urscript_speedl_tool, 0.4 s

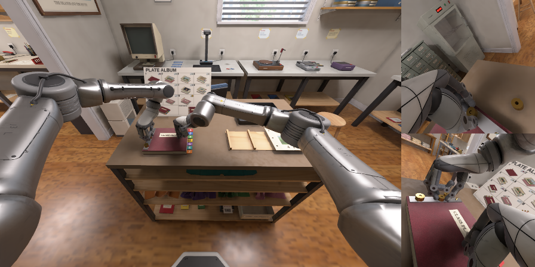R -110 473 498, -18 98 1, -63 -12 77, 0, tips 22 48 87, 18 54 135, 7 47 80, -11 44 72. L -263 465 499, 0 100 0, 46 0 89, 16, tips 16 -33 135, 25 -65 136, 7 -65 136, -11 -43 71. Base. Head 0 42. Camera 516, 0 67 74, 100 0 0

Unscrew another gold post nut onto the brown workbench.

speedl(in_tool([0.000, 0.000, 0.000, 0.00, 0.00, 0.00]), a=5) # right
rq_move(255) # right
set_thumb([0.000, 0.000, 0.000]) # right
set_index([0.000, 0.000, 0.000]) # right
set_middle([0.000, 0.000, 0.000]) # right
set_ring([0.000, 0.000, 0.000]) # right
speedl(in_tool([0.000, 0.000, 0.000, 0.00, 0.00, 0.00]), a=5) # left
rq_move(255) # left
set_thumb([0.001, -0.022, -0.005]) # left
set_index([0.000, 0.009, -0.004]) # left
set_middle([0.000, 0.009, -0.006]) # left
set_ring([0.000, 0.000, -0.004]) # left
set_base([0.000, 0.000, 0.000])
set_head([0.00, 0.00])
